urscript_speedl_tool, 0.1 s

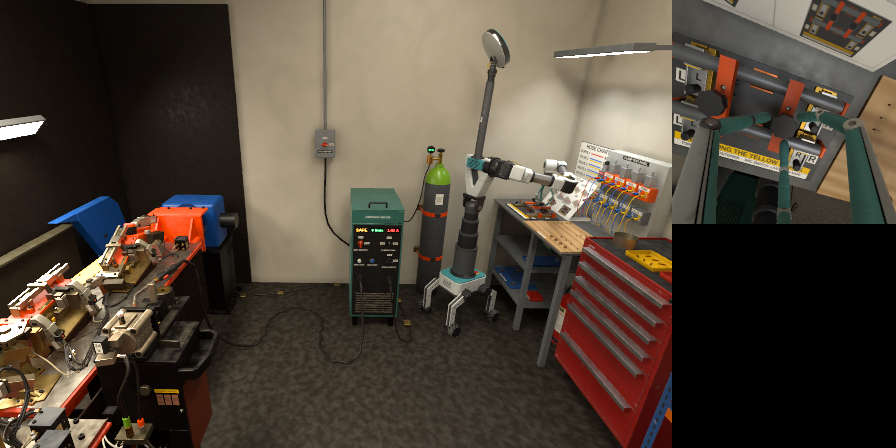R 1545 892 2723, 0 100 0, -21 0 -98, 48, tips 0 -30 200, 26 15 199, -27 16 199. Base. Camera 1830, 0 36 93, 100 0 0

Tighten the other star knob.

speedl(in_tool([0.000, 0.000, 0.000, 0.00, -0.01, -2.05]), a=5)
rq_move(185)
set_thumb([0.000, 0.000, 0.000])
set_index([0.000, 0.000, 0.000])
set_middle([0.000, 0.000, 0.000])
set_base([0.000, 0.000, 0.00])
